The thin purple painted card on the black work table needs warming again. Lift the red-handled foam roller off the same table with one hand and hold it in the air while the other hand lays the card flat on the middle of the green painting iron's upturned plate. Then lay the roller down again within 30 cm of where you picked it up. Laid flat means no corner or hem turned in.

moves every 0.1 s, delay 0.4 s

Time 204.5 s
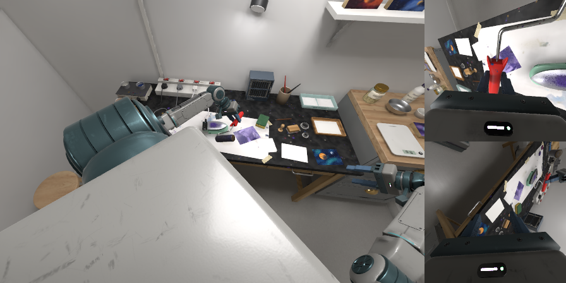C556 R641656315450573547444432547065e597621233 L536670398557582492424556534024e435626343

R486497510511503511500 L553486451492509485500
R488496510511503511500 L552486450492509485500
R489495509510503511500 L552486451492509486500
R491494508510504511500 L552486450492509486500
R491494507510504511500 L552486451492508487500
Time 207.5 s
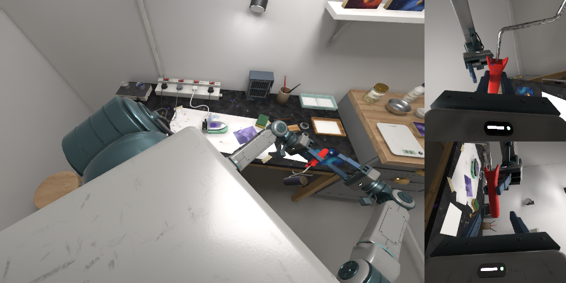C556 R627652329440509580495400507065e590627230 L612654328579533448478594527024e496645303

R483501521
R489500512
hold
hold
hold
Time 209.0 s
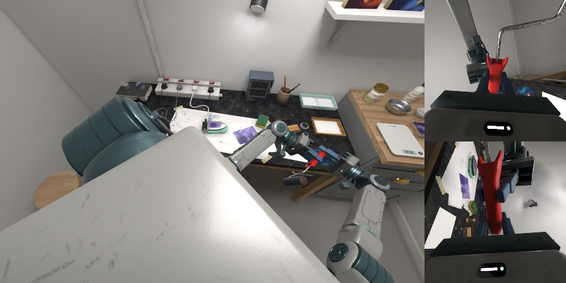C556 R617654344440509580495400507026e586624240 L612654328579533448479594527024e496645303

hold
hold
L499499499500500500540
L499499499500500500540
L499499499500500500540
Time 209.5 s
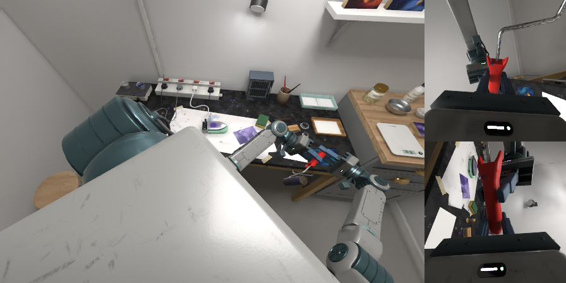C556 R617654344440509580495400507025e586624240 L612654328579533448479594527024e496645303

L499499499500500500540
L499498499500500500540
L499498499500500500540
hold
hold
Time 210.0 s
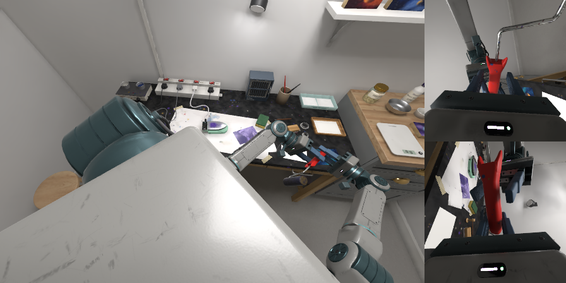C556 R617654344440509580495400507025e586624240 L612654328579533448479594527062e496645303

L494497503
L484492509
L470487518
L458482525502501502500
L452484532504503504500
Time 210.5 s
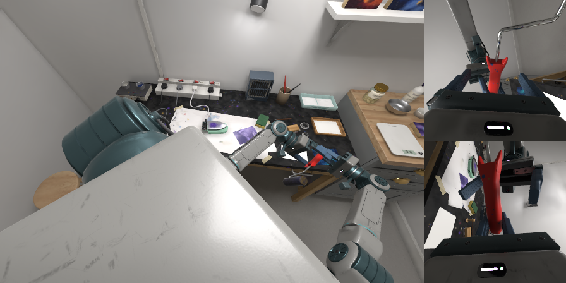C556 R617654344440509580495400507025e586624240 L612654328579533448479594527110e496645303

L452490538508505508500
L457500542512506511500
L465508542514507513500
L470513541515507514500
L473516540516508514500
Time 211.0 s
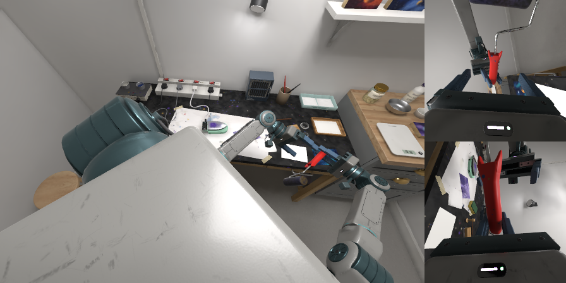C556 R617654344440509580495400507025e586624240 L597649338577537448476592530110e486646311

L474516541516508514500
L475517541516508514500
L475517542516507514500
L476518541516507514500
L476519542516507515500
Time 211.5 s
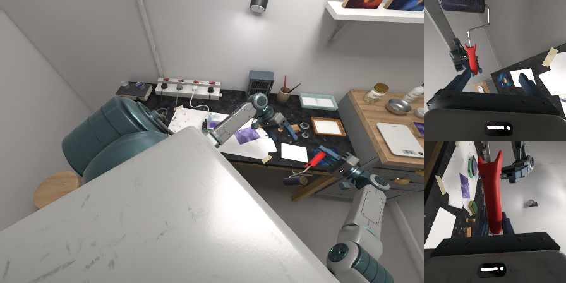C556 R617654344440509580495400507025e586624240 L584653355564559450465580550110e479641327

L477519542516508515500
L476520542516508515500
L476520541516508514500
L477521541516507514500
L477522541516507514500
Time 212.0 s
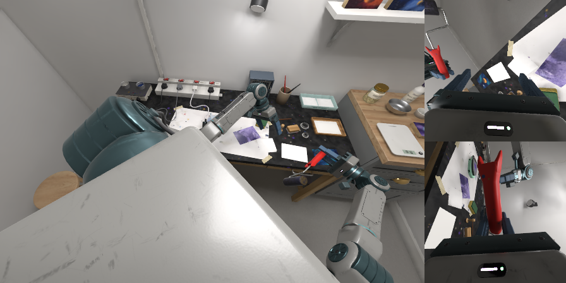C556 R617654344440509580495400507025e586624240 L573661374544581461458557571110e482635336

L478524540516507515500
L478529539516507515500
L482537533516507514500
L487548523514506511500
L493555511510505508500
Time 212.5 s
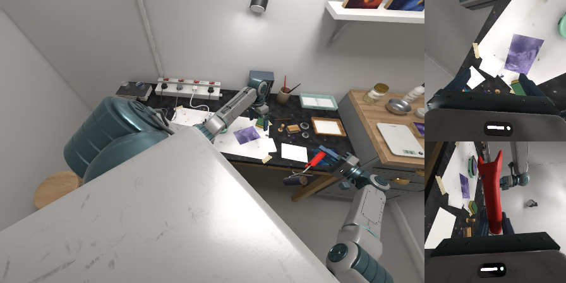C556 R617654344440509580495400507025e586624239 L563672395519596480458527587110e487631342

L497555503506503505500
L499548500
L500538498
L500526498
hold
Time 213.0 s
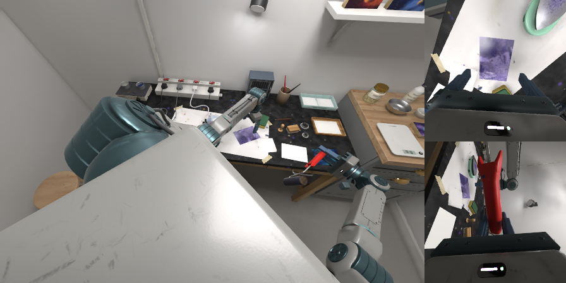C556 R617654344440509580495400507025e586624239 L556692406501600498464502593110e493629341

hold
hold
hold
hold
hold
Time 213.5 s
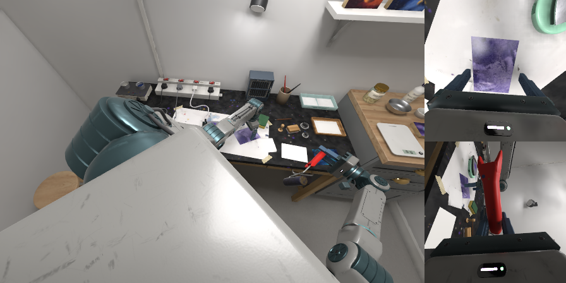C556 R617654343440509580495400507025e586624239 L556706406499600499465501594110e498628340

L500498498
hold
hold
hold
L499502496
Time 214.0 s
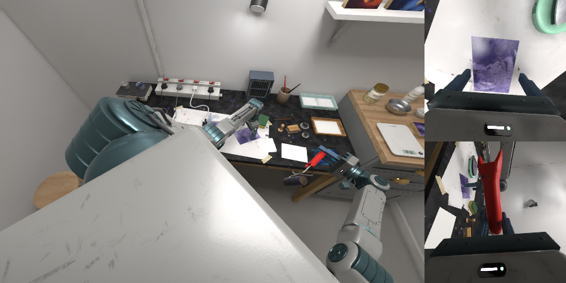C556 R617654344440509580495400507025e586624239 L556706406500600499465500594110e498628340

L499506494
L499510494501499499500
L500511495
L499511497
L500510498
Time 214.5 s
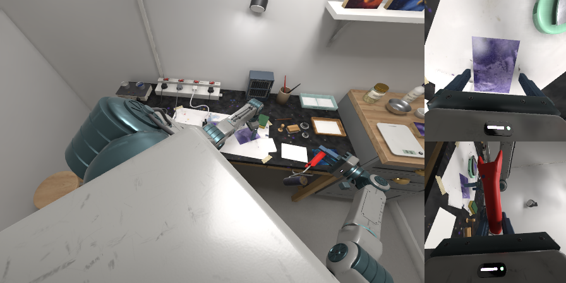C556 R617654344440509580495400507025e586624239 L556706406500600499465500594110e498628340

L499506499
hold
hold
hold
L499500499500500500478
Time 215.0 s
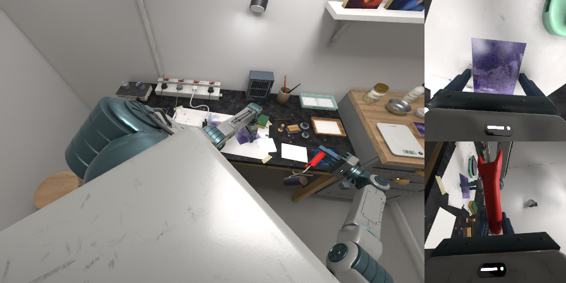C556 R617654344440509580495400507025e586624240 L556711405500600500464500593110e498629339

hold
hold
hold
hold
hold
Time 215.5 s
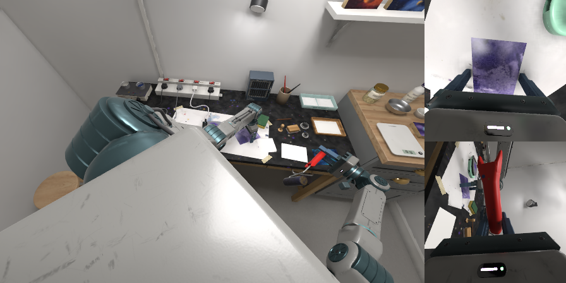C556 R617654344440509580495400507025e586624240 L556712405501600500464500593110e499628340

hold
hold
L499490498
L499478498
L500463499
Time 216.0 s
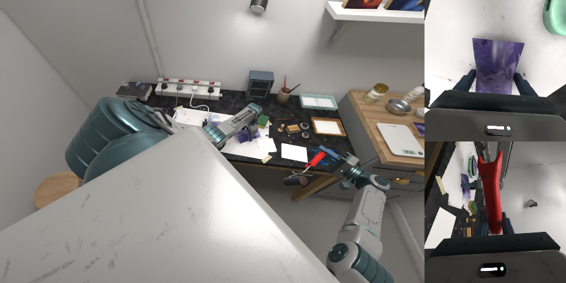C556 R617654344440509580495400507025e586624240 L556712405501600500464500593088e499628340

L498455499
L493457500500502500500
L488465501
L488479501500502501500
hold
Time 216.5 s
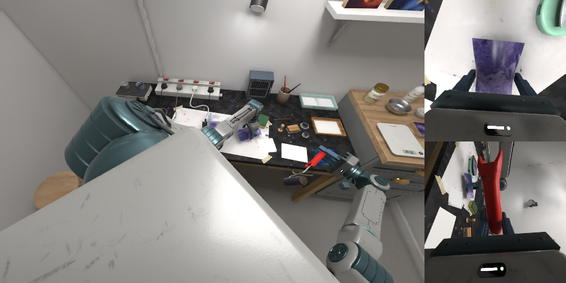C556 R617654343440509579495400507025e586624239 L556704405501600500464500593088e496630338

L498496499500501500500
hold
hold
L485495502500503500500
L469492506500507500500
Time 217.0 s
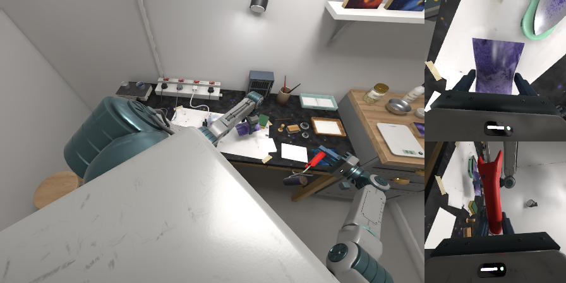C556 R617654344440509580495400507025e586624239 L553693405500600500466500594088e491632339

L454492511500510500500
L447494512500512500500
L444496513500513500500
L443497512500513501500
L444499512500513501500
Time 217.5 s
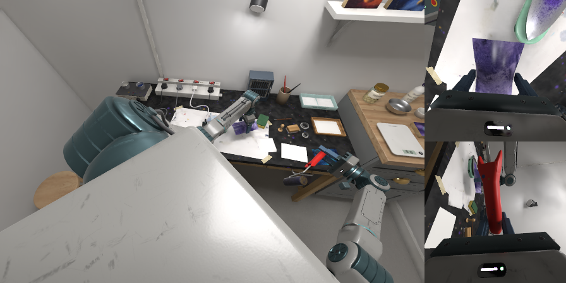C556 R617654344440509580495400507025e586624240 L547692407500600500471500596088e486632340

L444501512500513500500
L446504512500512500500
L450507511500510500500
L464515507500507500500
L479522504
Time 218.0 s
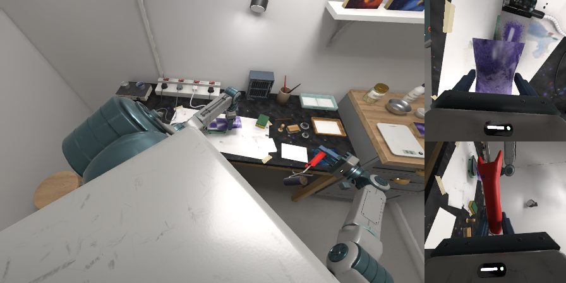C556 R617654343440509580495400507025e586624239 L523691413500600500490500600088e466632344

L492524501
L498519499
L500511498
hold
hold
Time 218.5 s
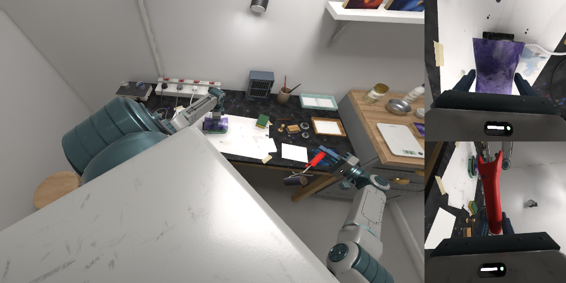C556 R617654343440509580495400507025e587624239 L507698417500600500502500600088e452629346

hold
L499498499
L500498499500500500522
hold
hold
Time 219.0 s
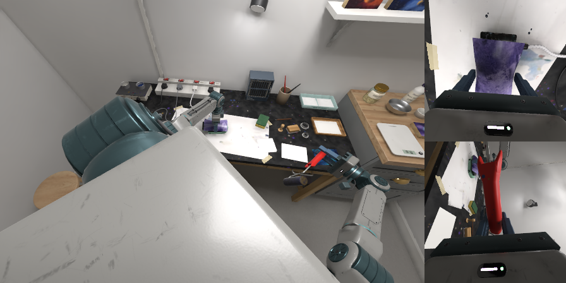C556 R617654343440509580495400507025e586624239 L506702417500600500502500600088e453630345

hold
hold
hold
hold
hold
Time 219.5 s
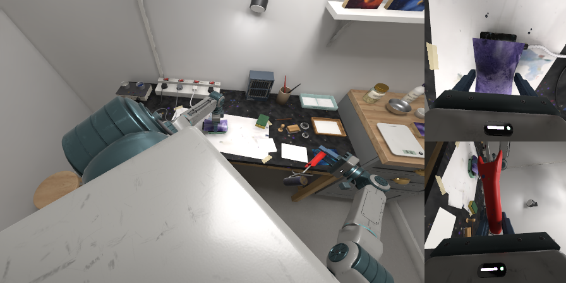C556 R617654343440509580495400507025e586624239 L506702417500600500502500600094e453630345

L500486499
L500473499
L500455498
L503445494498498499500
L515444483494496496500
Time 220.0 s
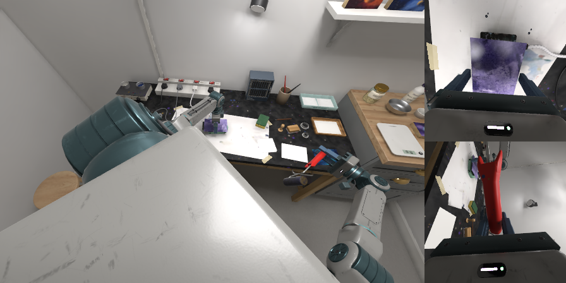C556 R617654343440509580495400507025e586624239 L506702417500600500502500600110e454630345

L529450471490493494500
L539460463487491492500
L543467460485489491500
L543473458483488490500
L543476458482488489500
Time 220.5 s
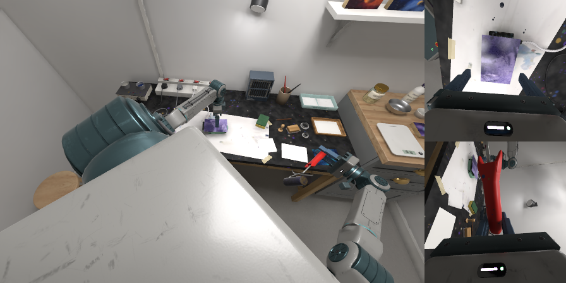C556 R617654343440509580495400507025e587624239 L509683415503600496499504600110e448626348

L543477459483488489500
L543477459483488489500
L544478458483488489500
L544479459483488490500
L544479459483489490500
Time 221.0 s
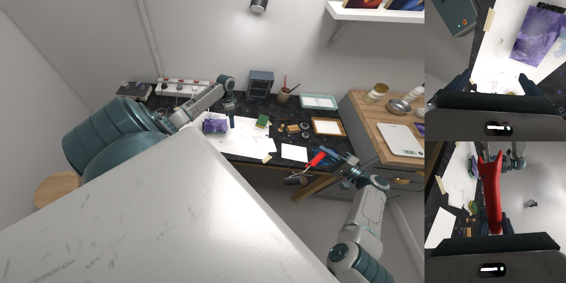C556 R617654343440509580495400507025e586624239 L525671399517596477486525596110e451627348

L544480459483489490500
L544480459483488489500
L544480459483488489500
L543480460483488489500
L544480460483488489500
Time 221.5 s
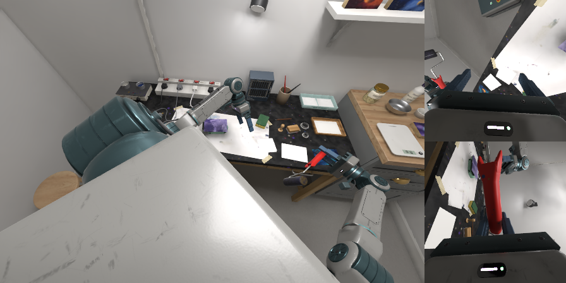C556 R617654344440509580495400507025e586624239 L546661380538582457475554581110e457631345

L544481461483488489500
L545481461483488489500
L546482461484488490500
L547483460484488490500
L549486459486490491500
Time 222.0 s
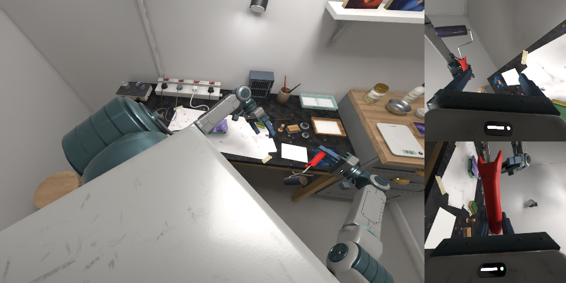C556 R617654344440509580495400507025e586624240 L564654365556564448472574561110e463637337

L551491458488491492500
L553500460491494494500
L553509463
L548515467498498498500
L542515472
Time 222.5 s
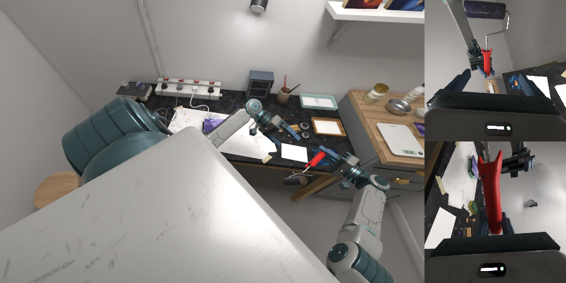C556 R617654344440509580495400507025e586624240 L586647346575540447476591534110e473643323

L532512478
L523508484500500500500
L512505490
hold
hold
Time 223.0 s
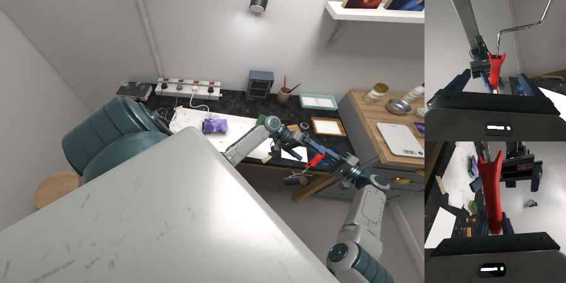C556 R617654344440509580495400507025e586624240 L607652332579533448479594527110e490646307

hold
hold
hold
hold
hold
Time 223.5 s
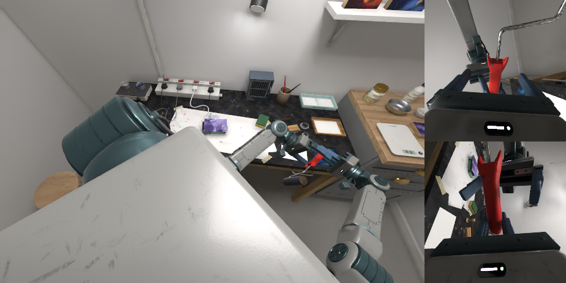C556 R617654344440509580495400507025e586624240 L612654328579533448479594527110e496645303

hold
L499499500500500500460
L499499500500500500460
L499499499500500500460
hold
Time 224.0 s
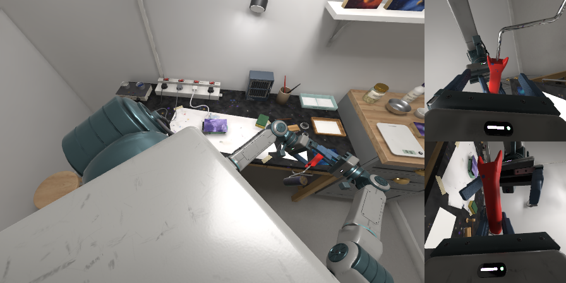C556 R617654344440509580495400507025e586624240 L612654328579533448479594527110e496645303

L499498499500500500460
L499498499500500500460
L499498499500500500460
L499499499500500500460
L499499499500500500460
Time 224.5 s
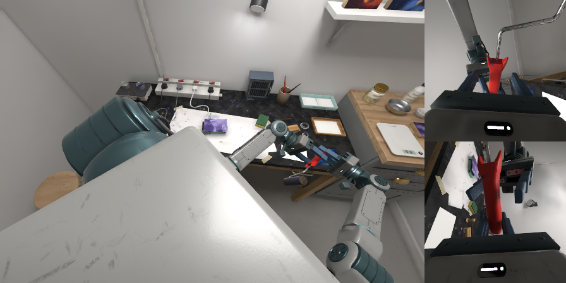C556 R617654344440509580495400507025e586624240 L612654329579533448479594527074e496645303

L499499499500500500460
L500498499501500500470
hold
hold
L499499499
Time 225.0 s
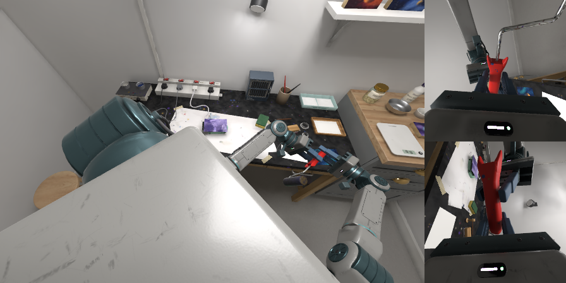C556 R617654344440509580495400507025e586624240 L612654329579533448479594527030e496645303

hold
hold
hold
hold
R499498499500500500540
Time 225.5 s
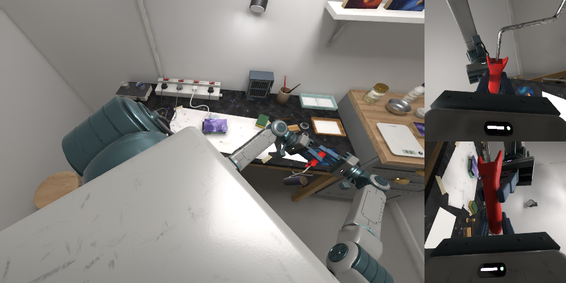C556 R617654344440509580495400507025e586624240 L612654329579533448479594528024e496645303

hold
hold
hold
hold
hold
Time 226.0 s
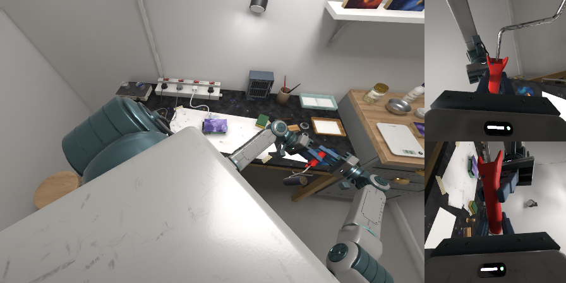C556 R617654344440509580495400507025e586624240 L612654329579533448479594528024e496645303

R502498494 L494496503
R508497486 L484492509
R515496478 L471489518
R520495472 L460489527500499501500
R521495469 L452493535501499502500
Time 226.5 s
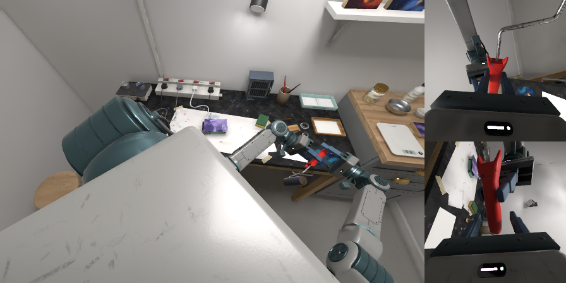C556 R617654344440509580495400507065e586624240 L612654329579533448479594528024e496645303

R522495469 L449499541502498504500
R519496472 L447504544503496506500
R517496476 L447508545504495508500
R511497483 L448509546506494510500
R506497489 L448511547507493512500
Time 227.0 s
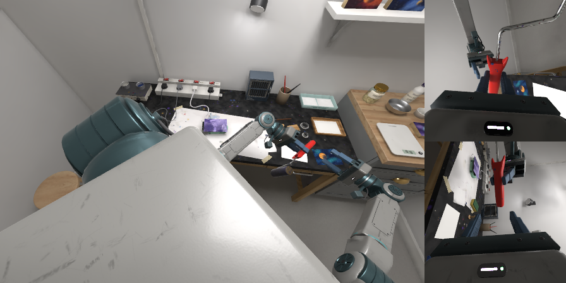C556 R624653334440509580495400507065e589626234 L597651339579535449477593528024e485646311

L448511547508492513500
L447512547508491514500
L446512547508491514500
L446512548508491514500
R500499499 L447512548508491514500
